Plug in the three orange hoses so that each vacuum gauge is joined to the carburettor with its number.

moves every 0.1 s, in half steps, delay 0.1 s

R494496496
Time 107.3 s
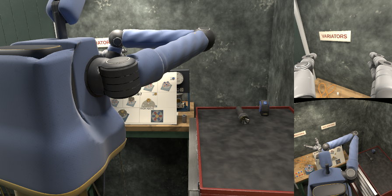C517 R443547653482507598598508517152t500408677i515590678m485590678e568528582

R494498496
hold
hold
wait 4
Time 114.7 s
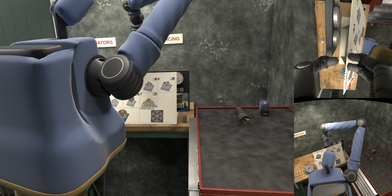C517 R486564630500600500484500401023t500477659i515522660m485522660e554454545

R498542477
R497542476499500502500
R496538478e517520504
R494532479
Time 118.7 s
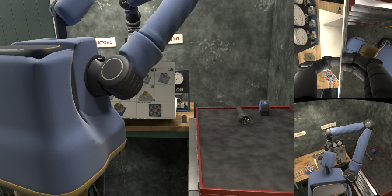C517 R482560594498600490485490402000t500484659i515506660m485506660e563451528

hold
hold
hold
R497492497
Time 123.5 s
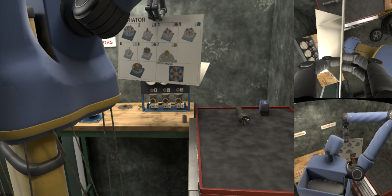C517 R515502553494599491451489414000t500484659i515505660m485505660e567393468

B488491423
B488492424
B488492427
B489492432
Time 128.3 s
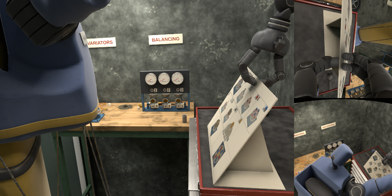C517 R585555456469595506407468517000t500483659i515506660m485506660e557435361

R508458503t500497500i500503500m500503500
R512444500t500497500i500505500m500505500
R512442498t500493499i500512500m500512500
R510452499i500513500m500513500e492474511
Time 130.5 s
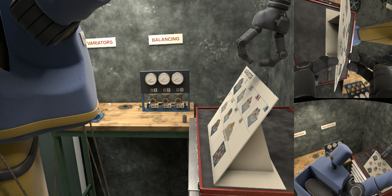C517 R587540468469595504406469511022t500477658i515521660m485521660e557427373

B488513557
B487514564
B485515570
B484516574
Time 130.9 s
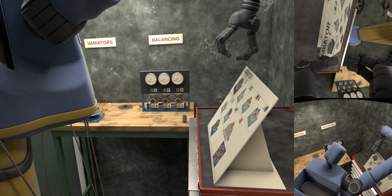C517 R578540503469595499405469495022t500477658i515521660m485521660e565427404

B483516577
B483516577
B483516576
B484516575
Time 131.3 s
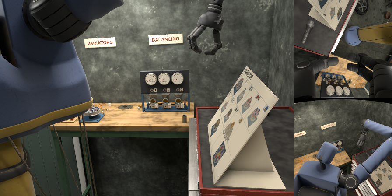C517 R556540546470595491409469473022t500477658i515521660m485521660e566427447

B485515571
B486514565
B487513559
B489512552
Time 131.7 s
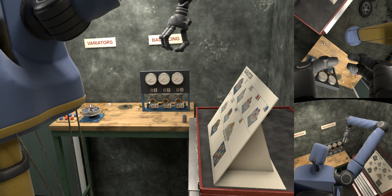C517 R527540581473595485417469454022t500477658i515521660m485521660e558427487

B491510543
B493507533
B496505523
B498503512
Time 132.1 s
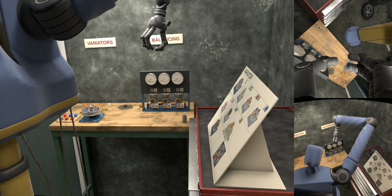C517 R505540599475595481424469443022t500477658i515521660m485521660e549427510

hold
hold
hold
hold
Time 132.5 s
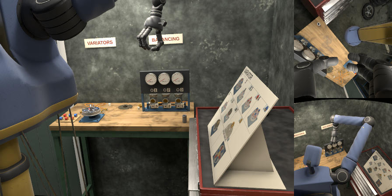C517 R502540602475595481425469441022t500477658i515521660m485521660e548427513

hold
R514500517508506494500
R536504538516514487500
R549504547520520483500
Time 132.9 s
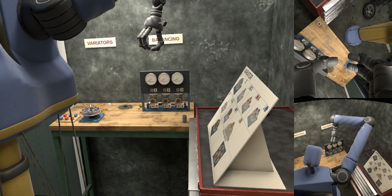C517 R503540603477596484424472442022t500477658i515521660m485521660e548427513

R554506551522522480500e510508488
R555506556524520478500e508506491
R553506558524520478500e508510494
R552508557525522479500e509516495
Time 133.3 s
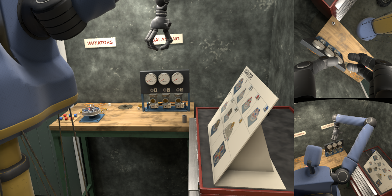C517 R516542615489599501413491451022t500477658i515521660m485521660e550429510

R553510555526522478500e510518498
R553512555526522478500e506518505
R552516557522522480500e504520514
R554520561516522487500e500526531
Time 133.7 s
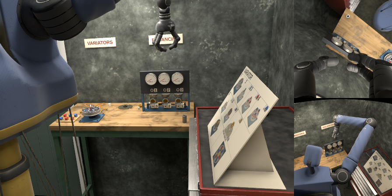C517 R529545629506598520407512467022t500477658i515521660m485521660e551431511

R557526566507524498500e495532546
R561534570499524507500e490540562
R564538573495526512500e485550574
R563544571493526515500e480558580
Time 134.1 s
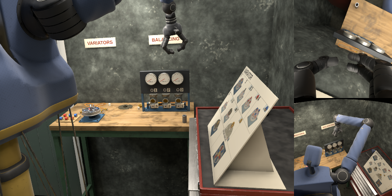C517 R542551644512597523402515485022t500477658i515521660m485521660e549437521

R558554567493526515500e475566586
R550566558494526513500e473572585
R543578549495522512500e473578579
R530588536498514506500e483592564
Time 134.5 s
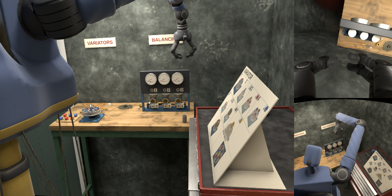C517 R556564659503599515400503504022t500477658i515521660m485521660e544450539

R518596523e493600549
R508604512498502499500
R502606504
R497606500501502498500
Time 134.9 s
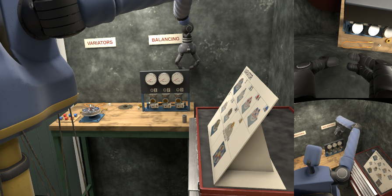C517 R561585665500599512401499510022t500477658i515521660m485521660e541468550

R496604499501502498500
R496600499498502499500
R496592499
R497572500e481556523
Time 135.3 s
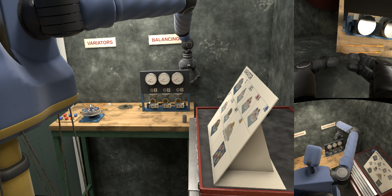C517 R561609665501599510401500512022t500477658i515521660m485521660e539483554

R498548499501502498500e486540520
R497520497
hold
hold
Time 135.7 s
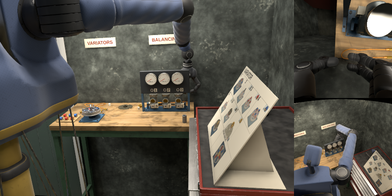C517 R561622665501599510401500513022t500477658i515521660m485521660e537491557

hold
hold
hold
R497498500
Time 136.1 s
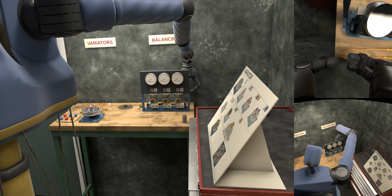C517 R561621665501599511401500513022t500477658i515521660m485521660e537491557

hold
R496496499
hold
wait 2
R495520506502494501500t500497500i500503500m500503500
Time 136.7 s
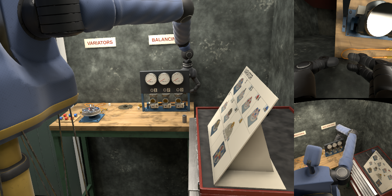C517 R561621666501599511401500513022t500477658i515521660m485521660e537491557

R493544515503488500500t500496500i500504500m500505500
R493558518504488498500t500495500i500506500m500506500
R495554519506488500500
R493542512t500498500
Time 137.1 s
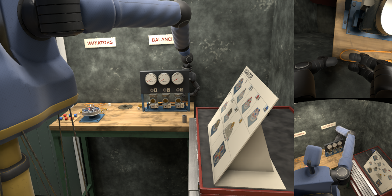C517 R561630669501599512400500506030t500473659i515525660m485525660e534497560

R496528505503496500500
R499522502
R498520499t500502500i500497500m500497500e481544513
R498514493496504499500t500504499i500498499m500499499e472542518
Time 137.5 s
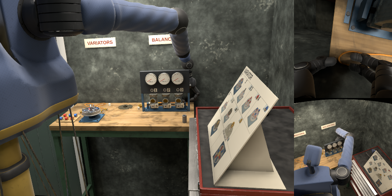C517 R560639671499599514400499502034t500471658i515528660m485528660e531504562

R500508487493508499500t500504500i500497500m500497500
R504508485491508498500t500501500i500500501m500499500
R506508484491506498500t500501499i500499500m500498499
Rt500501500i500501501m500497500
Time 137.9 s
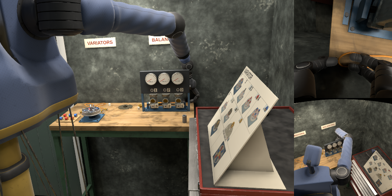C517 R561641669500600510400499506028t500475658i515526659m485525660e528508565

R502506491498500499500t500503501m500496501
Rt500503501i500502502m500496501
Rt500503500i500502502m500496500
Rt500503500i500502502m500495500
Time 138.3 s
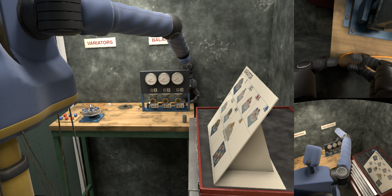C517 R561641669499600507400499508025t500477658i515527658m485522660e525510567

Rm500495500
Rt500503500i500502502m500495500
Rm500495500
Rt500503500i500502502m500495500
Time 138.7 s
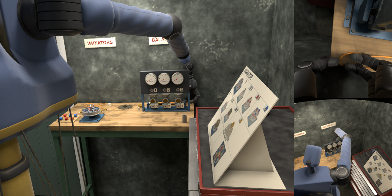C517 R562641668500600507400499508020t500480658i515528658m485516660e525510567

Rt500503500m500495500
Rm500495500
Rt500503500i500502502m500495500
Rt500503500m500495500
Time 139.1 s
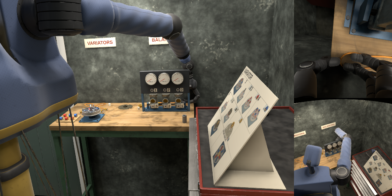C517 R562641668500600507400499508015t500482659i515528658m485510660e525509567

Rt500503500m500495500
Rt500504500m500494499
Rt500499500i500502502m500498499
Rt500502498i500499501m500497498
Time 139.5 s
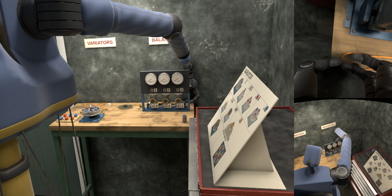C517 R562641668500600507400499507012t500483659i515529658m485506661e525509567

Rt500504497i500497501m500496497
Rt500507496i500495500m500494496
R497496495m500495497
R497486495
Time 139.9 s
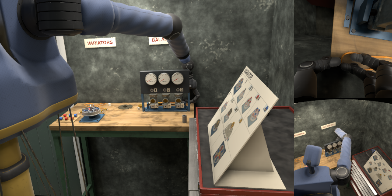C517 R562641668500600507400499507009t500484658i515527658m485504659e525510567

R495472493t500505498i500497500m500495498
R489464491
R488464490t500505498i500498500
R488466493t500505498i500498500m500494498
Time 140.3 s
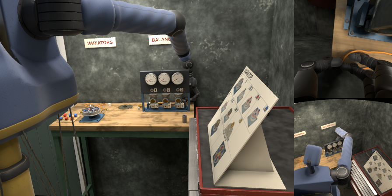C517 R561637667500600507400500507004t500487657i515524658m485503659e529505564

R491480495i500497500m500494497
R494492498t500506498
Rt500506497
Rt500506497i500498499
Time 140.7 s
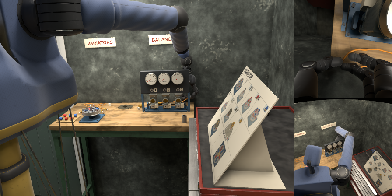C517 R560633666500600507400500507003t500487658i515522659m485503660e532502562

Rt500506497i500498499m500493496
R495492496t500508495i500496498m500491495
R493470496t500515490i500490496m500486491
R490446497t500521485i500485493m500481487
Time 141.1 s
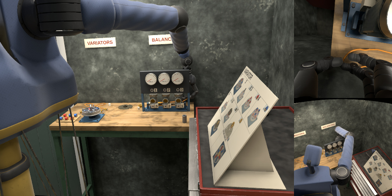C517 R560633666500600507400500507002t500488658i515521658m485504660e532501562

R487430497t500521485
R483426496t500521484i500490496m500480486
R480424496t500522484e501460498
R477424496i500493497e497456500
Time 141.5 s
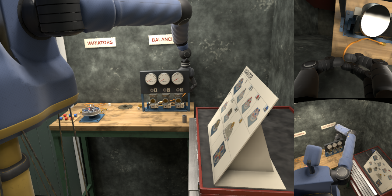C517 R557619666501600508400500507000t500491658i515511654m485505661e536492558

R467418499
R457410501t500521483i500492496m500478485
R449408502t500521483
R446408502
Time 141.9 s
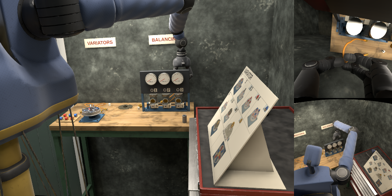C517 R551601666501600508400500507000t500492659i515510655m485506661e538479555

R449408502499498502500t500522483
R451408503499496502500e486450504
R453410503500496500500i500492495e486452504
R456416502500494500500t500522482e486460504
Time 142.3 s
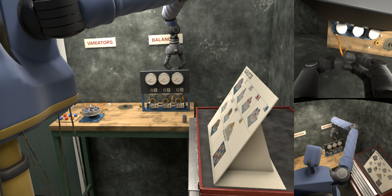C517 R540581667500600508400500506000t500493659i515510656m485506662e538467553

R466434500e487470503
R475454502502498501500e491482505
R486476501
hold
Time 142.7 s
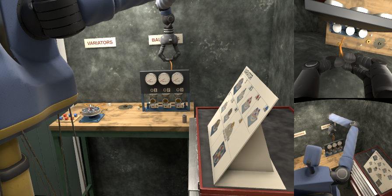C517 R532567667500600509400500503000t500493659i515510656m485507662e537458552

hold
hold
hold
hold
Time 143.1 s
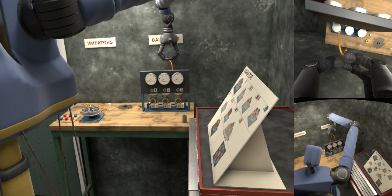C517 R532566668500600509400499503000t500493659i515510656m485507662e536458552

hold
hold
hold
hold
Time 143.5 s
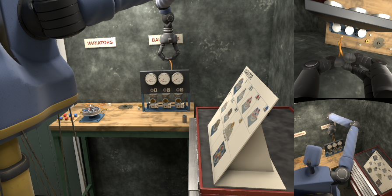C517 R532566667500600509400499503000t500493659i515510656m485507662e536458552

hold
hold
hold
hold
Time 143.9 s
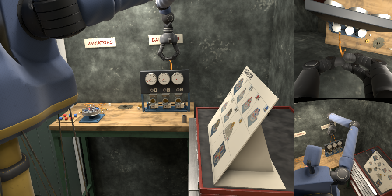C517 R532566667500600509400499503000t500493659i515510656m485507662e536458552

hold
hold
hold
hold
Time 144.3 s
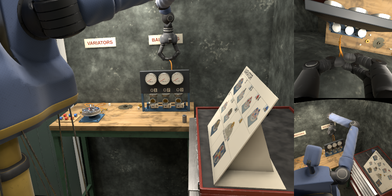C517 R532566667500600509400499503000t500493659i515510656m485507662e536458552

hold
hold
hold
hold
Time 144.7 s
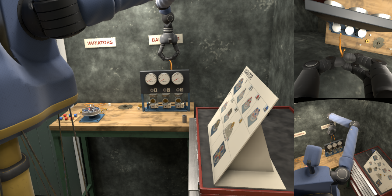C517 R532566667500600509400499503000t500493659i515510656m485507662e536458552

hold
hold
hold
hold
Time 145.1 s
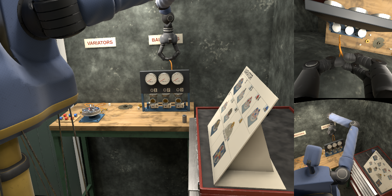C517 R532566667500600509400499503000t500493659i515510656m485507662e536458552

hold
hold
hold
hold
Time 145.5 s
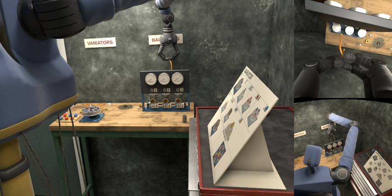C517 R532566667500600509400499503000t500493659i515510656m485507662e536458552

hold
hold
hold
hold
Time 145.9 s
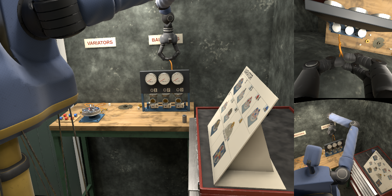C517 R532566667500600509400499503000t500493659i515510656m485507662e536458552

hold
hold
hold
hold
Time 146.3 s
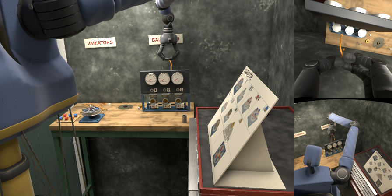C517 R532566667500600509400499503000t500493659i515510656m485507662e536458552

hold
hold
hold
hold
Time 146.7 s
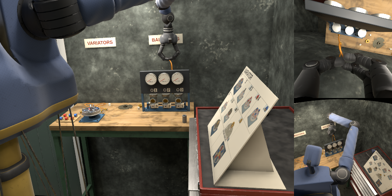C517 R532566667500600509400499503000t500493659i515510656m485507662e536458552

hold
hold
hold
hold
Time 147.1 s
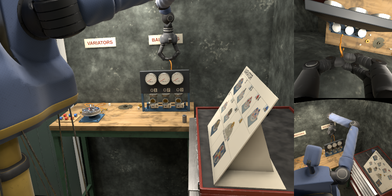C517 R532566667500600509400499503000t500493659i515510656m485507662e536458552

hold
hold
hold
hold
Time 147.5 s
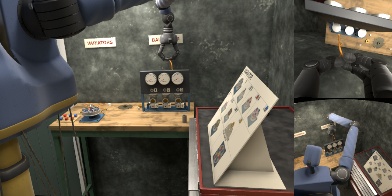C517 R532566667500600509400499503000t500493659i515510656m485507662e536458552

hold
hold
hold
hold
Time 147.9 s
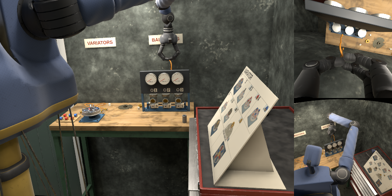C517 R532566667500600509400499503000t500493659i515510656m485507662e536458552

hold
R495468496507500495500
R495438496513500490500
R495410491519500487500
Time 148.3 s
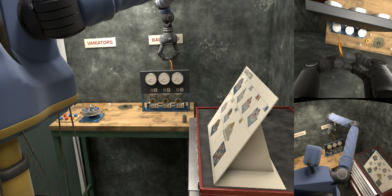C517 R532564667501599511400501503000t500493659i515510656m485507662e538457550

R494398492522500487500e522454448
R494390495523500485500e518450447
R494392495523498485500e514450449
R494394492517490486500
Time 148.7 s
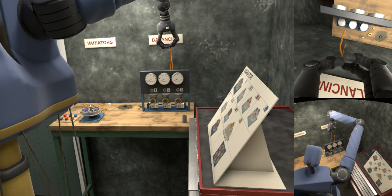C517 R532543666512596527401511504000t500493659i515510656m485507662e543445538

R494396485513482485500
R493398471504476485500
R492404454496472486500e499448455
R487420434492472488500e503452447
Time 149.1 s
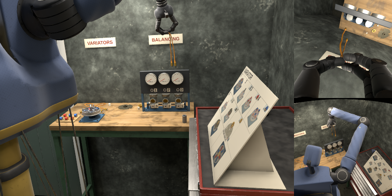C517 R532520663518591538403522493000t500493659i515510656m485507662e545434526

R487438416491472489500e512464437
R486460405489472488500
R485478396488472490500e518480432
R485498396488472490500e509468427
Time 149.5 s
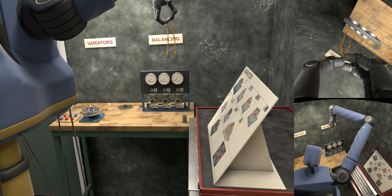C517 R530506645519591537409530471000t500493659i515510656m485507662e547424511

R484514398488472490500e511476428
R482532404486472491500e520502439
R484552413486472491500e526520451
R489574433488472490500e527532468
